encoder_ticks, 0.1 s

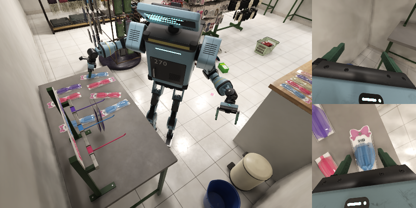R joints -38 35 57 101 52 -68 -161, 111 -716 33, 20 -27 -94, -79 -61 1, 79. L joints -26 6 49 129 -94 43 -66, 277 481 142, 96 -2 -28, -8 -98 -19, 110. Torso joints 489. Base. Camera 1065 229 996, -64 -19 -74, -34 94 5
1611,2445,2694,3192,2643,1272,217,79,1747,2112,2609,3511,976,2533,1302,110,489,0,0,2048

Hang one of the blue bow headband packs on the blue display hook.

1603,2469,2654,3156,2647,1323,231,79,1746,2112,2608,3509,976,2534,1300,110,489,0,0,2048
